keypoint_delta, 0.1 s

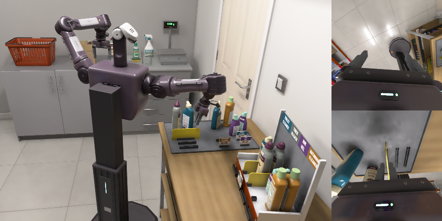R 224 830 1481, -26 97 -4, 14 0 -99, 13. L -428 546 1863, 0 100 0, 93 0 -37, 110. Base. Camera 959, 2 45 89, 100 -3 0

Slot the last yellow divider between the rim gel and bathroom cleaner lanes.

R499501499499499506501499495 L500500500500500499500500499 B500500500
